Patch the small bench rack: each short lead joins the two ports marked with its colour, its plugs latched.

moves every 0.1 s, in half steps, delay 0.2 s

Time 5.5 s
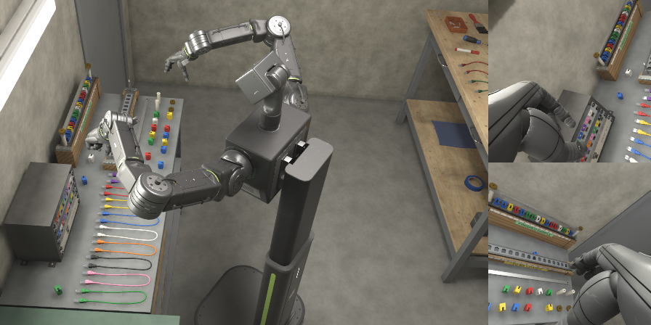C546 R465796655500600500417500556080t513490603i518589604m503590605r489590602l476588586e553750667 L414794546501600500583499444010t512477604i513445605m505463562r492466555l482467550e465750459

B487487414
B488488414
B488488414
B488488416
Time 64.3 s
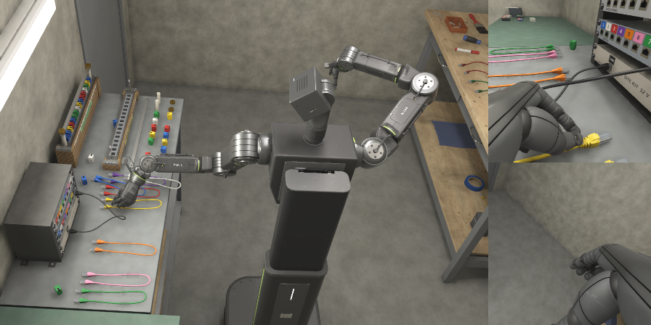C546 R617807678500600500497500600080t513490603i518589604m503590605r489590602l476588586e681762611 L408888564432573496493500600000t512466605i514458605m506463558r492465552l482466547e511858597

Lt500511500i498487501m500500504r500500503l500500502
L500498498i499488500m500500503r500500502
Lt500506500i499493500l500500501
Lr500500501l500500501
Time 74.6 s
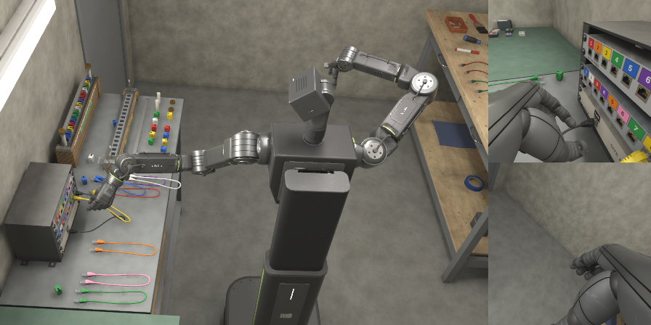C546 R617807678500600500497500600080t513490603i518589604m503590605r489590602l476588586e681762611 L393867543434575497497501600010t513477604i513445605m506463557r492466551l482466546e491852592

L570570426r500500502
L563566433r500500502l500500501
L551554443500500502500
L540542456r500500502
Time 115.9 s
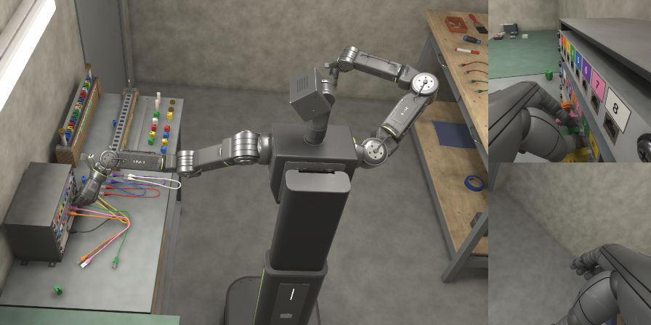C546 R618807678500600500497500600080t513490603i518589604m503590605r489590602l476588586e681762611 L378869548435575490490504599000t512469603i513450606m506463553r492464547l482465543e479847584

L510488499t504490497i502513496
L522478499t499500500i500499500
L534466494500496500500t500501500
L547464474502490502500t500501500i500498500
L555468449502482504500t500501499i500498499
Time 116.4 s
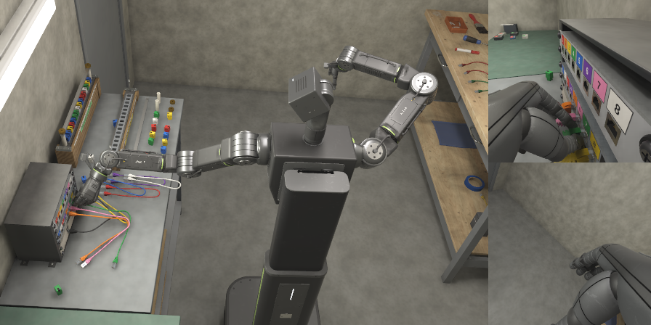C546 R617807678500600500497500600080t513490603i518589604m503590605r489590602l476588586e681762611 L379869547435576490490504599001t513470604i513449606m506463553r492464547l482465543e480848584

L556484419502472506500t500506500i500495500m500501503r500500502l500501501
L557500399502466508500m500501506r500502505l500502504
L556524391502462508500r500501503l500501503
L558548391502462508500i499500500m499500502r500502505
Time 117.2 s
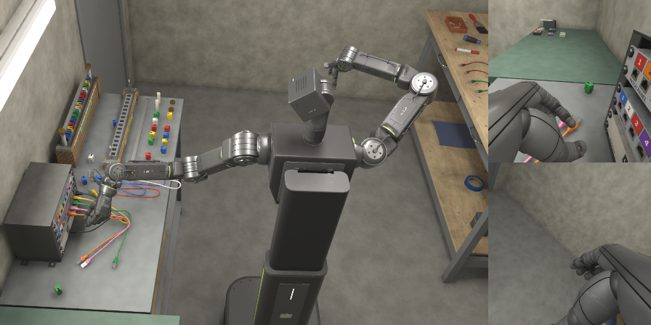C546 R617807678500600500497500600080t513490603i518589604m503590605r489590602l476588586e681762611 L394868526435572476465501594010t512476604i513444606m505464558r492466552l482466546e485853582

L538566432502476504500
L531552446502482504500m500500502
L520532465500488502500
hold
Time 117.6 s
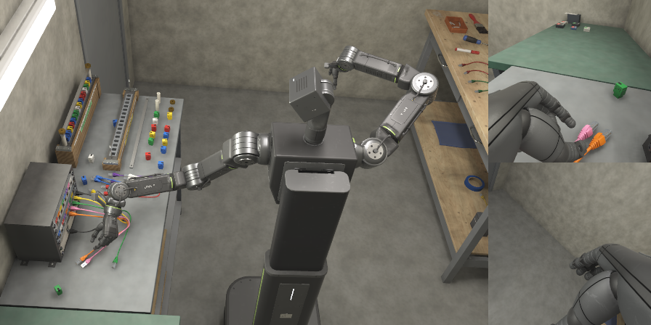C546 R617807678500600500497500600080t513490603i518589604m503590605r489590602l476588586e681762611 L403882511438571465449498586010t512476604i512444606m505464561r492466555l482468550e487857576

Lm500499501
hold
L502500498
hold
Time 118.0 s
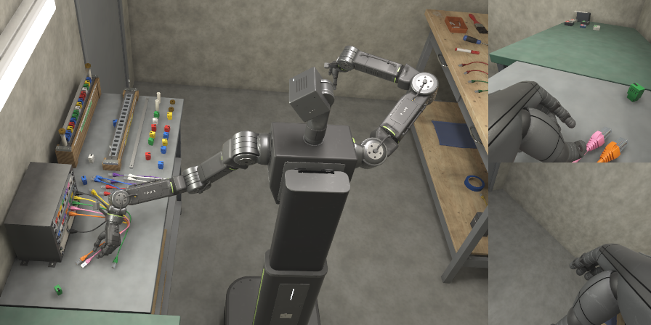C546 R617807678500600500497500600080t513490603i518589604m503590605r489590602l476588586e681762611 L405887506440570462444497583010t512476604i512444606m505464562r492466555l482467550e487858574

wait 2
L489508491502498500500
L477516481
L467524474
L466526472500498500500
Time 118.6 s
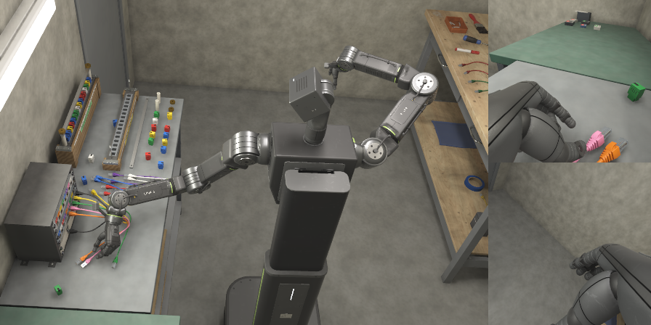C546 R617807678500600500497500600080t513490603i518589604m503590605r489590602l476588586e681762611 L404887506440570462444497583010t512476604i512444606m505463562r492466555l482467550e487857574

L471524478
L479520483
L489514491
L496506494
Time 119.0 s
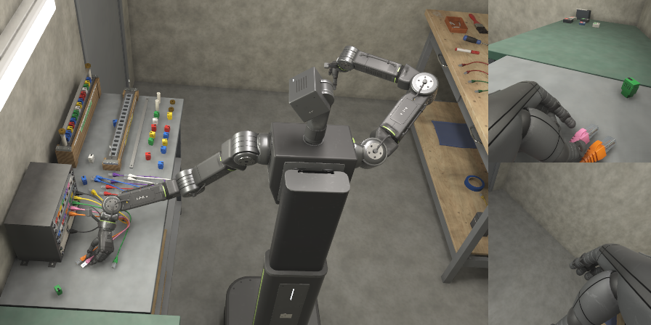C546 R617807678500600500497500600080t513490603i518589604m503590605r489590602l476588586e681762611 L399892502440570461443497582010t512476604i512444606m505463562r492466555l482467550e482855568

hold
Lt500499501i500504500
Lt500497501i501507500
Lt500496501
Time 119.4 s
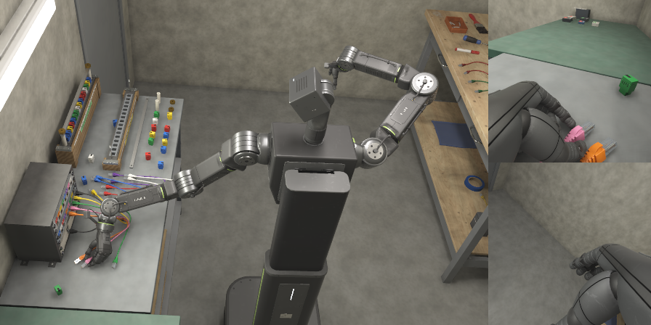C546 R617808678500600500497500600080t513490603i518589604m503590605r489590602l476588586e681762611 L398893501440570461443497582010t512476604i512445606m505463562r492466555l482467550e480854565

Lt500494500i501507500
Lt501496499i501505499
Lt501489496i502512495m500500498r500500499l500500499
Lt502482493i503518492m500500497r500500497l501500498
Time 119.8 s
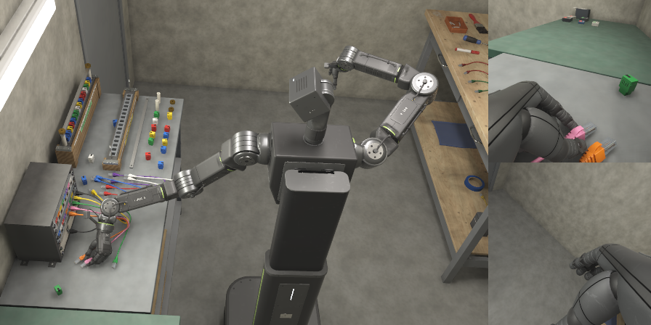C546 R617807678500600500497500600080t513490603i518589604m503590605r489590602l476588586e681762611 L398893501440570461443497582005t512474605i513450607m505463563r492466555l482467550e480854565

Lt501488496i502510496
L502496498m500500497l501500498
L504484498r500500498l500500498
L508470500500502500500m500500497r500500498l500500498
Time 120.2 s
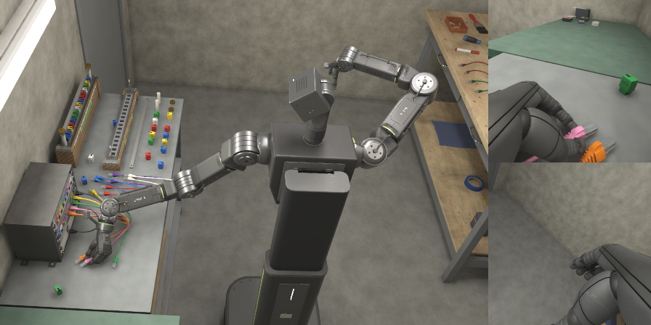C546 R617807678500600500497500600080t513490603i518589604m503590605r489590602l476588586e681762611 L398893501440570461443497582003t512473604i514452605m505463560r492466553l483467548e480854565

L518452503498508498500
L530440508496514494500t502490497m500500497r500500498l500500498
L547420514493520490500
L559406521491526488500t503488496i501512495m500500498r500500498l500499498
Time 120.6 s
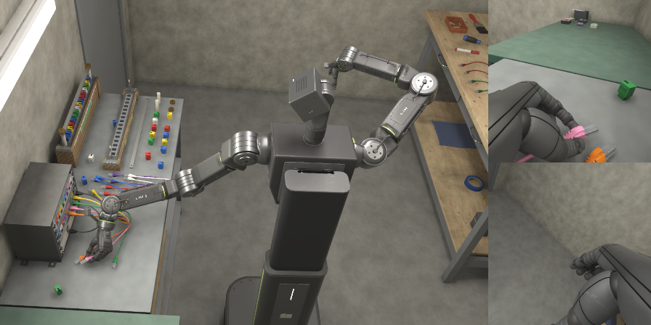C546 R617807678500600500497500600080t513490603i518589604m503590605r489590602l476588586e681762611 L399888502440571462445498583003t512473604i514451606m505463557r492466551l483467546e481855567

L565392527489532487500t503485495i501514494m500500498r499499498
L566386533489538487500t504483494i502516493
L548394546489542489500t504481493i503518493m500499498l500499499
L523410559491544490500t504479492i504519492r500499499
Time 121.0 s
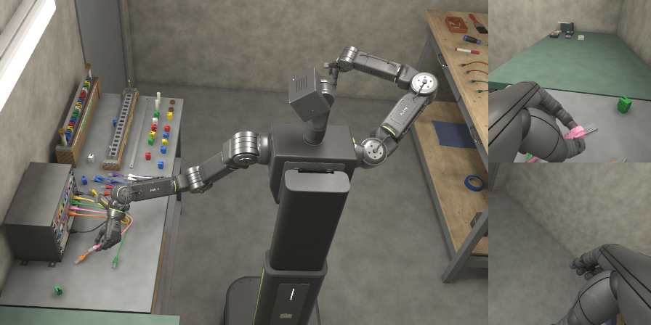C546 R617807678500600500497500600080t513490603i518589604m503590605r489590602l476588586e681762611 L408874505440573468458505590003t512473604i513452605m505463554r492466548l482466544e489858575

L486434577494546494500t503478491i503521490
L457454592496546496500t504478491r500499499l500499499
L433470604498548498500r500499499e501496510
L422478610498548500500
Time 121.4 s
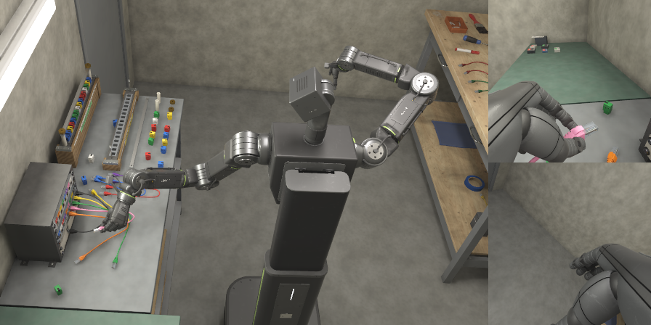C546 R617807678500600500497500600080t513490603i518589604m503590605r489590602l476588586e681762611 L411860516437575480481511598003t513473604i514452605m505462553r492465547l482466543e495860581

L418482610500548500500
L418484609500548500500
L423486600502544500500
L433488590502540500500
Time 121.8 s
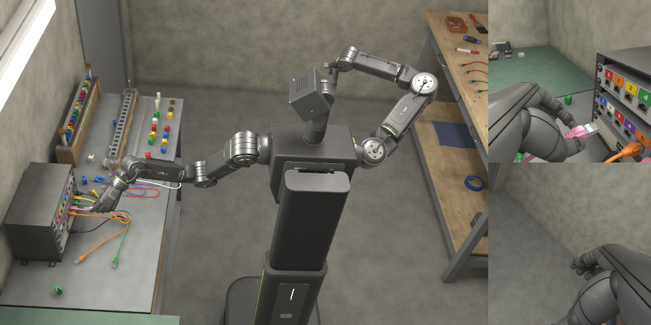C546 R617807678500600500497500600080t513490603i518589604m503590605r489590602l476588586e681762611 L398857534434575495507512599003t513472604i515452605m505462553r492464547l482465542e494859583

L446490571502532502500
L459492552500524502500
L476494531500516502500
Lt505482493i502518492
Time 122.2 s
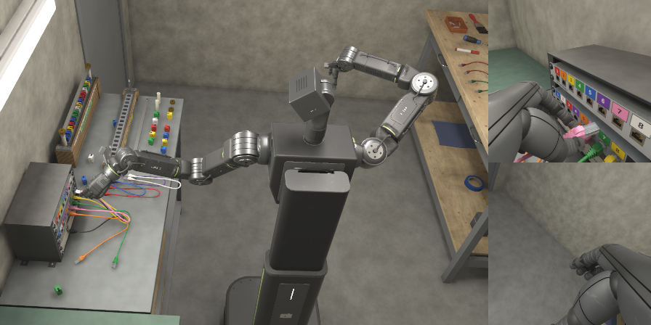C546 R617807678500600500497500600080t513490603i518589604m503590605r489590602l476588586e681762611 L388855548435575509527512596003t512472604i515452605m505462553r492464547l482465542e490856583

Lt504488497i500511496
L500498500t505490497i501509497
Lt503490497
hold
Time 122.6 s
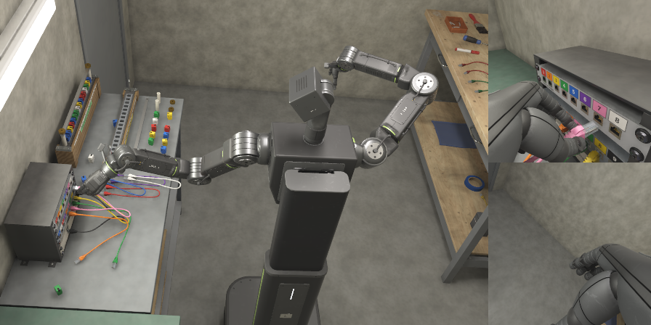C546 R617807678500600500497500600080t513490603i518589604m503590605r489590602l476588586e681762611 L385854551435575512532512594004t513473604i513452605m505462552r492464547l482465542e489855583

Lt501490497
hold
hold
hold
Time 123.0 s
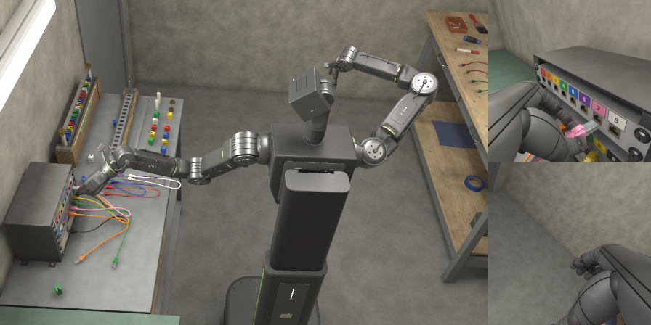C546 R617807678500600500497500600080t513490603i518589604m503590605r489590602l476588586e681762611 L385854551435575512532512594004t515473604i514451606m505462552r492464547l482465542e489855583

hold
L500500496502496506500
L498502494503494510500t501492498i501508497
L496502494503494510500i500507497m500500501r500500501l500500501
L494500496t500493498
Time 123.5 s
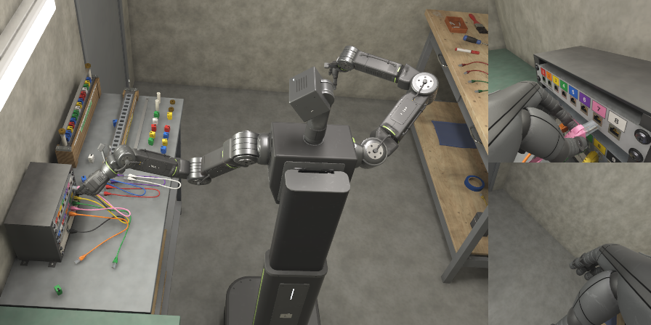C546 R617807678500600500497500600080t513490603i518589604m503590605r489590602l476588586e681762611 L385855551434574512531512594004t514473604i514451606m505462552r492464547l482465542e489855583

L496498496i500506498m500501502
Lr500500501l501501501
Lt501494498
Li501506498m500500501r500501501l501501501
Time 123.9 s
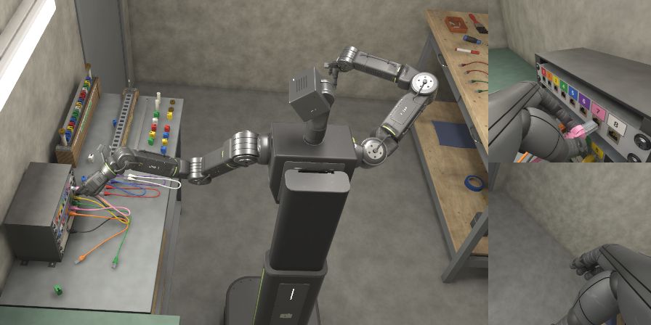C546 R617807678500600500497500600080t513490603i518589604m503590605r489590602l476588586e681762611 L384855551431572511528512595004t514473604i513451605m505463554r492464548l481465543e489856583

hold
hold
L502498500496494498500t501494499m500500501r500500501l500500501e500502498
L504500502490488497500
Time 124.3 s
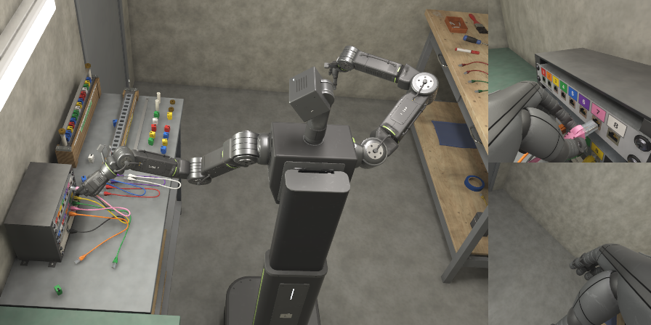C546 R617807678500600500497500600080t513490603i518589604m503590605r489590602l476588586e681762611 L384855551431572511528512595004t513474604i513451605m506463555r492465549l482466544e489855583

L506500504486482497500
L506500504486482497500
L502500502488486497500
L498500500
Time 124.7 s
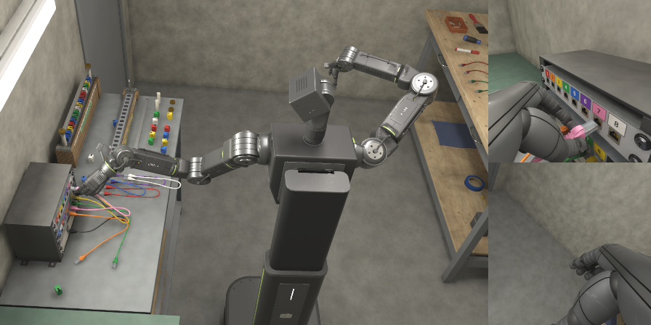C546 R617807678500600500497500600080t513490603i518589604m503590605r489590602l476588586e681762611 L384855551432573503522517596004t513474605i513451605m506463556r492465550l482466545e489855583

hold
L498498498
hold
hold
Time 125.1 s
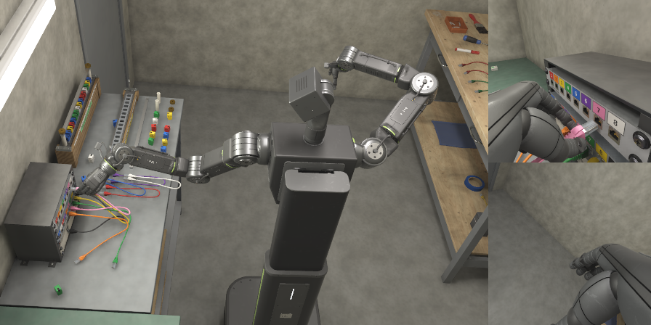C546 R617807678500600500497500600080t513490603i518589604m503590605r489590602l476588586e681762611 L384855551433574497518521596004t513474605i513451605m506463556r492465550l482466545e488855584

hold
L502498498502500500500
L502498498504500500500
L500498498506502500500
L498498496
L496498496
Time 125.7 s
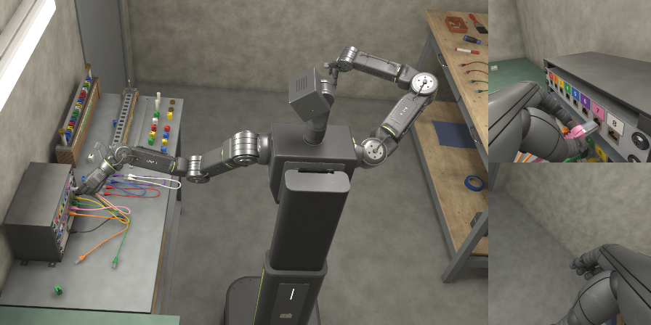C546 R617807678500600500497500600080t513490603i518589604m503590605r489590602l476588586e681762611 L384855551433574497518520596004t513474605i513451605m506463556r492465550l482466545e488854584

L494500496502500500500
L494498498
L492496498504500500500
L492494498504502500500
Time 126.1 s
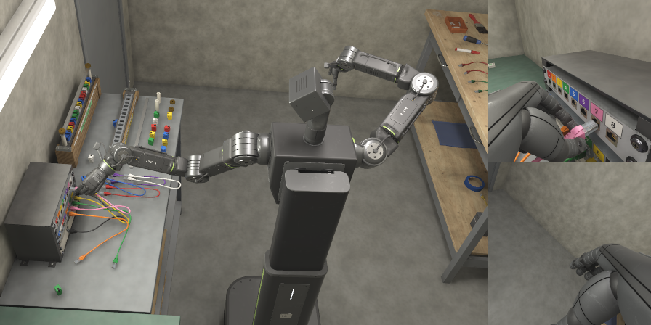C546 R617807678500600500497500600080t513490603i518589604m503590605r489590602l476588586e681762611 L383855551433574499519518596004t513474605i513451605m506463556r492465550l482466545e487854584

L492494496504504500500
L492492496504504500500
L492494496t500494499
L490496499
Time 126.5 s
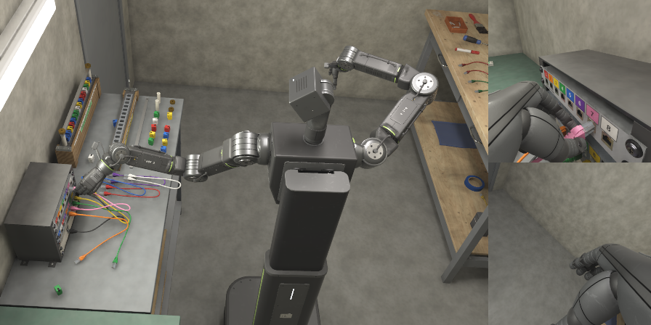C546 R617807678500600500497500600080t513490603i518589604m503590605r489590602l476588586e681762611 L381855551433574501520516597004t513474605i513451605m506463556r492465550l482466545e486853584

L490498499
L490498499
L498498498
L506498498t501493498i501507498
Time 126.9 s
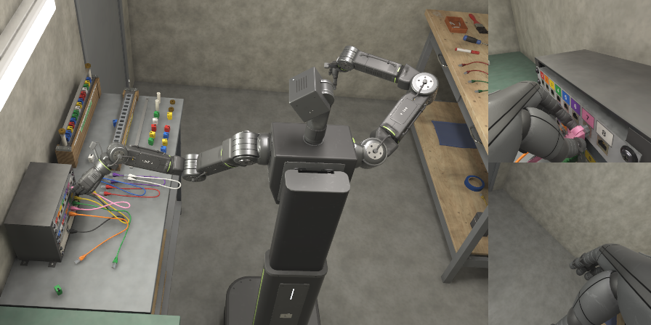C546 R617807678500600500497500600080t513490603i518589604m503590605r489590602l476588586e681762611 L379855551433575503521515597004t513474605i513451605m506463556r492465550l482466545e484852584

Lt501492498i501508498
Lt501494498i501506498r500500499
hold
Li501506498
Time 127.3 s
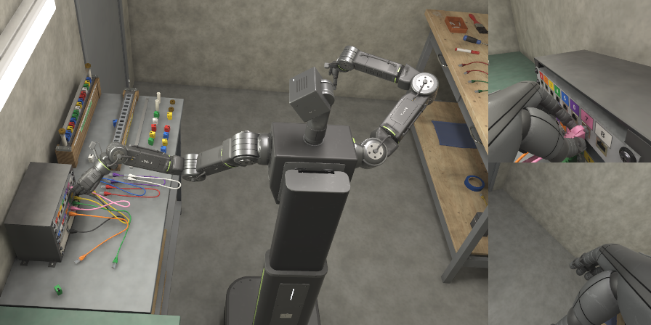C546 R617807678500600500497500600080t513490603i518589604m503590605r489590602l476588586e681762611 L379854551433574503521515597004t513473605i513451605m506463556r492465550l482466545e484852584

Lr500500501
hold
Lt500496499i501505499
L508494498t500498500i500502500r500500499
L512488497t500501500i500499500
L520480499t500501500
L528470503t500499500i500501500
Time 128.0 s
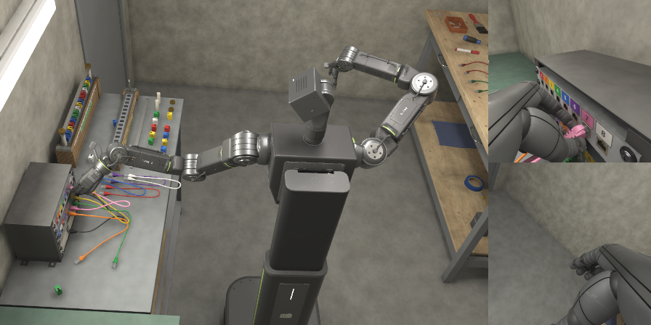C546 R617807678500600500497500600080t513490603i518589604m503590605r489590602l476588586e681762611 L379854551433575503521515597004t513473605i513450606m506463556r492465550l482466545e484852584

L529472518502502498500t500499500i500501500
L528480539504504498500t500504500i500495500m500500502r500500502l500500501
L523502563506506496500t499504500l500501502
L522526581508506494500i499495500l500502503
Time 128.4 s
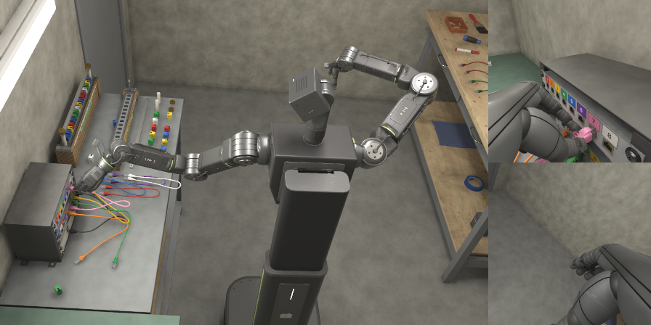C546 R617807678500600500497500600080t513490603i518589604m503590605r489590602l476588586e681762611 L383851552434575503521515597004t513473605i513450606m506463556r492465549l482466545e486852585

L521552587508506492500m500500502r500500502
L521574589508508492500l501501502
L521586589508508492500m500500502r500500502
L521592587508508492500m500500502
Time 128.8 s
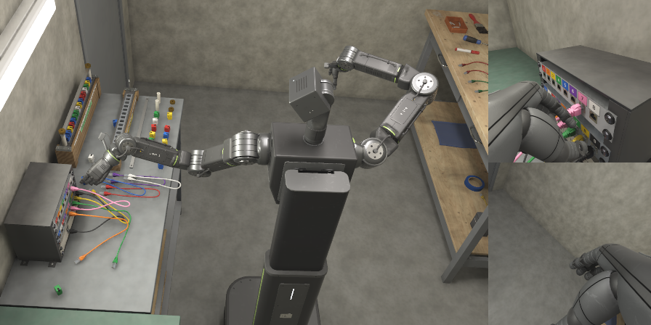C546 R617807678500600500497500600080t513490603i518589604m503590605r489590602l476588586e681762611 L386854563436576508524511596011t513477605i513445606m506463558r492465551l482468548e490852591

L521594587508508492500r500500502l500499501
L521594585508508494500m500500502
L520588579508508494500
L518580573508506494500r500501501
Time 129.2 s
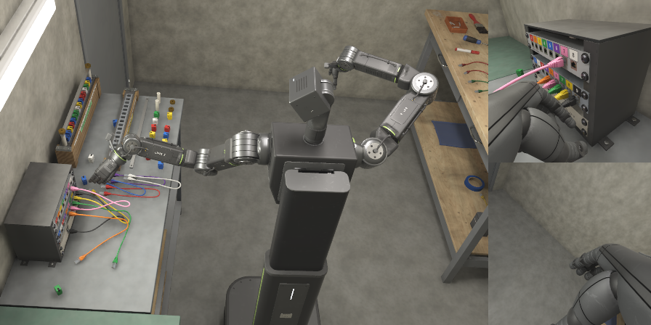C546 R617807678500600500497500600080t513490603i518589604m503590605r489590602l476588586e681762611 L389868578440579513529506596011t513477605i513444606m506463560r492465553l482468549e496854594

L515566559506506494500
L513552547506504496500
L510534532
hold
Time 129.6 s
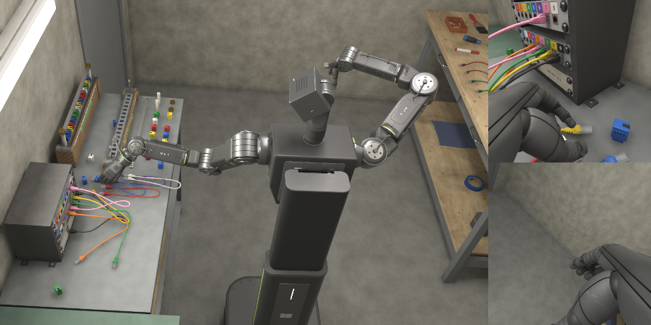C546 R617807678500600500497500600080t513490603i518589604m503590605r489590602l476588586e681762611 L392882590443580518532502595011t513477605i513444606m506463562r492466555l482467550e500855596

hold
hold
hold
L500500498494500502500
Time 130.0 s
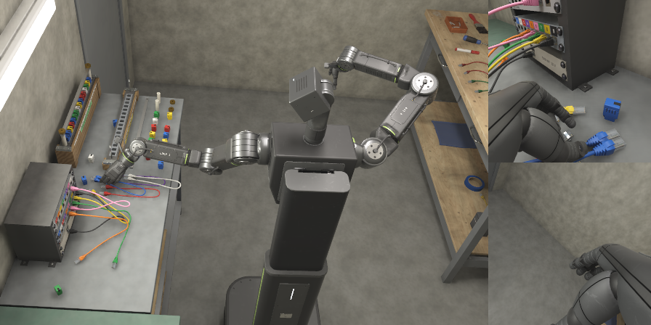C546 R617807678500600500497500600080t513490603i518589604m503590605r489590602l476588586e681762611 L393886594444581520533500594011t513477605i513444606m506463562r492466555l482467550e501855596

L498502500486500507500
L494504500479498511500
L492506502471498514500
L490508501467498516500
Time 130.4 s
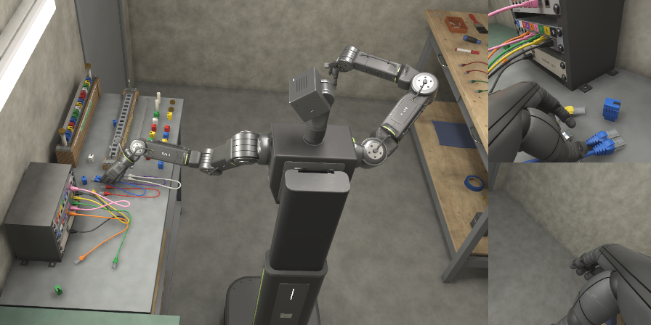C546 R617807678500600500497500600080t513490603i518589604m503590605r489590602l476588586e681762611 L393887594443580516533504594011t513477605i513444606m506463562r492466555l482467550e501855596

L490508503465498516500
L492510502469498514500
L494512500475498511500
L498516500484498507500
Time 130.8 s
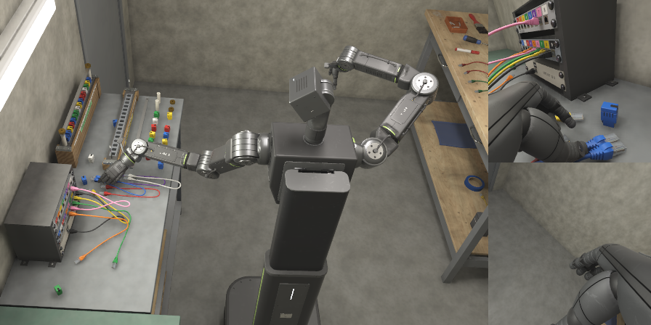C546 R617807678500600500497500600080t513490603i518589604m503590605r489590602l476588586e681762611 L391888594436577501531524592011t513477605i513444606m506463562r492466555l482467550e499856593

L500520502490500505500
L505518512
L507510522
L507496522t499502500
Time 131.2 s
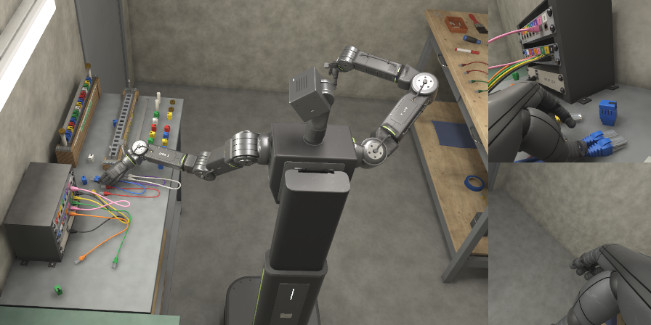C546 R617807678500600500497500600080t513490603i518589604m503590605r489590602l476588586e681762611 L390890595433574493529534590010t513476604i513444606m506463562r492466555l482467550e496856591

L505484514502500498500
L504476502508500496500t498505501
L504476494514500493500t498505501
L507480488524500491500t499502500
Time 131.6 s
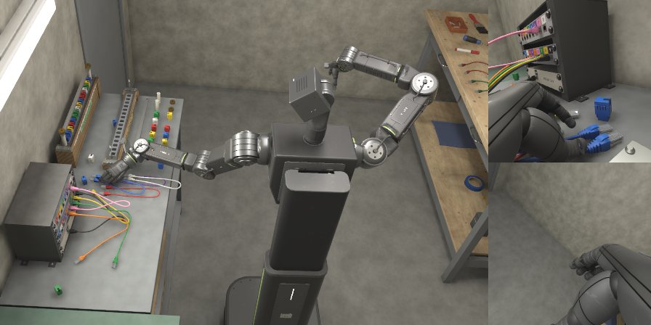C546 R617807678500600500497500600080t513490603i518589604m503590605r489590602l476588586e681762611 L391890598433574493529534590008t514474604i513444606m506463562r492466555l482467550e496855592

L509484483529500488500t500499500
L509488483535500486500
L507490482535500486500
L507492486531500486500
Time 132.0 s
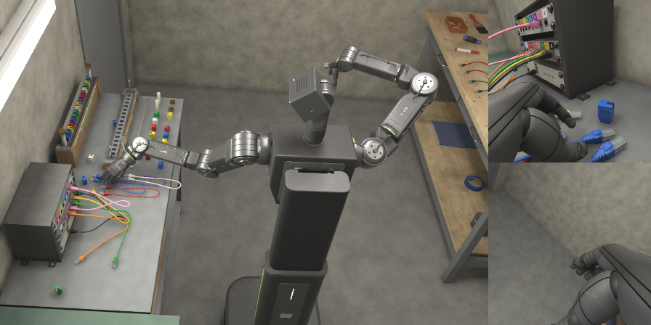C546 R617807678500600500497500600080t513490603i518589604m503590605r489590602l476588586e681762611 L392887597438578503530521593011t512478605i513444606m506463562r492466555l482467550e499855594

L507492488525500489500
L506494492518500493500
hold
hold
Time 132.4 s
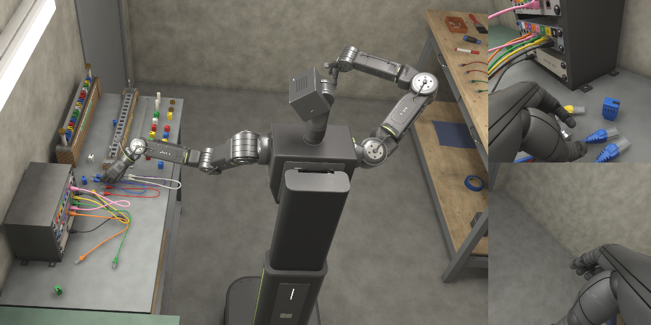C546 R617807678500600500497500600080t513490603i518589604m503590605r489590602l476588586e681762611 L393887595443581515531504595010t513477605i513444606m506463562r492466555l482467550e500855596

hold
hold
L490504499
L480510501
L468516504500502500500
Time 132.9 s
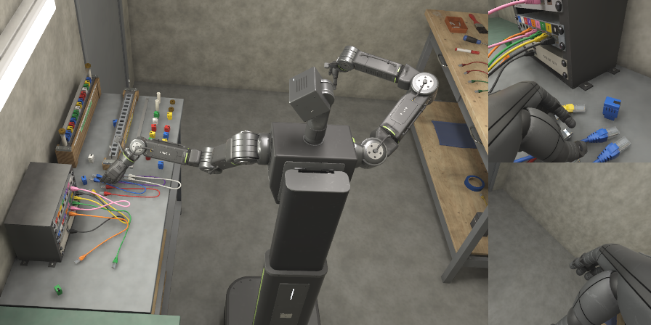C546 R617807678500600500497500600080t513490603i518589604m503590605r489590602l476588586e681762611 L393886595444581519531499595010t513477605i513444606m506463562r492466555l482467550e500854597

L464520508
L464522508500502500500
L470522508
L478518503
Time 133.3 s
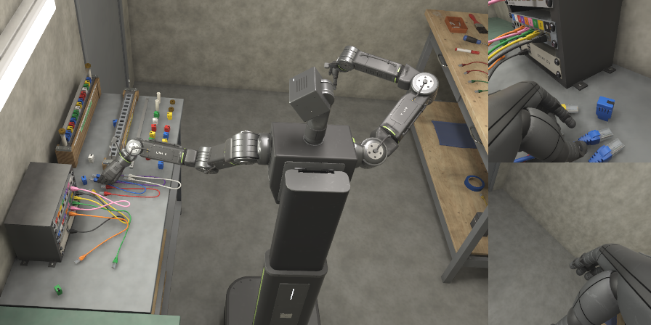C546 R617807678500600500497500600080t513490603i518589604m503590605r489590602l476588586e681762611 L389889596444581519532500595010t513477605i513444606m506463562r492466555l482467550e496853596

L484514503500502500500
hold
L496504500
hold
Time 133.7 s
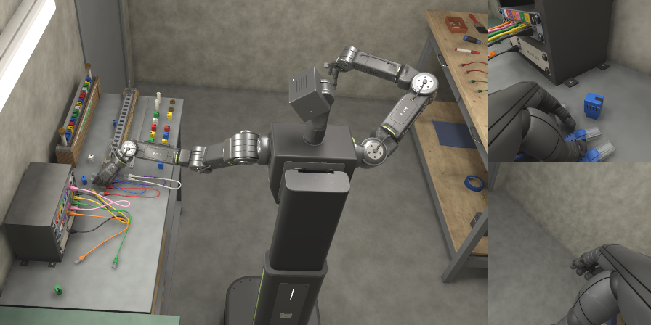C546 R617807678500600500497500600080t513490603i518589604m503590605r489590602l476588586e681762611 L385892597444581519532500595010t513476605i513444606m506463562r492466555l482467550e491851594

Lt500497500i501504500
Lt500495500i501507500
Lt500495500
Lt500495500i501507500m500500501
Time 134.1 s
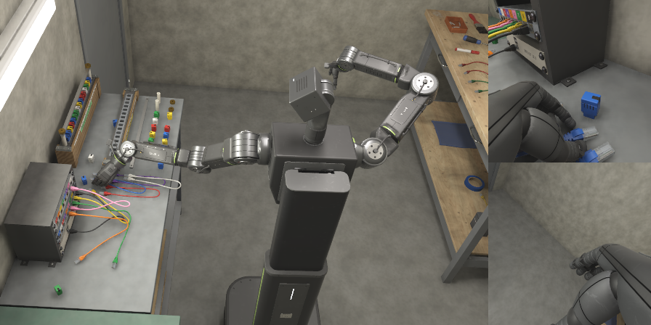C546 R617807678500600500497500600080t513490603i518589604m503590605r489590602l476588586e681762611 L384893597445581519533500594010t513476605i513445606m506463562r492466555l482467550e490850593

Lt500496499i500506498
Lt501488496i502514495m500500499r500500499l500500499
Lt502480491i504521490m500500497r500500497l500500498
Lt502483494i503515494
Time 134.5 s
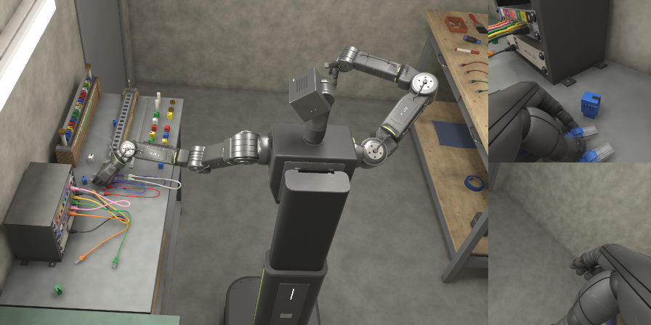C546 R617807678500600500497500600080t513490603i518589604m503590605r489590602l476588586e681762611 L384893597445581519533500594004t513473605i513450607m506463562r492466555l482467550e490850593

L502496498m500500497l501500498
L504484498m500500497r500500498l501500498
L506470498500498500500r500500498
L514452493t501488496i500512495m500500497r500500498l500500498
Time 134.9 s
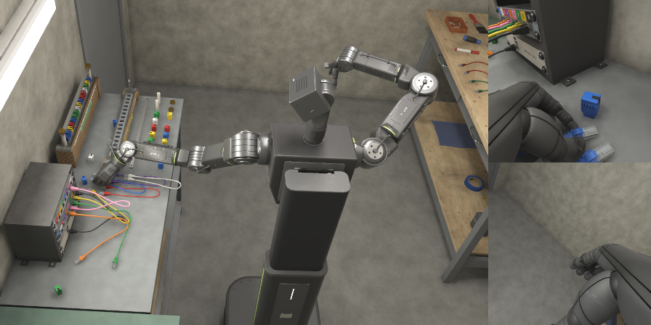C546 R617807678500600500497500600080t513490603i518589604m503590605r489590602l476588586e681762611 L384893597445581519533500594002t513472604i514452606m506463560r492466553l482467548e490850593

L522436491500496500500t501490497i500510496r500500498l500500498
L533414486500494498500m500500498r500500498
L543396484500490498500t502489496i502511496m500500498r499500498l500499498
L551382481500488498500t502487496i502513495m500500498r499499498
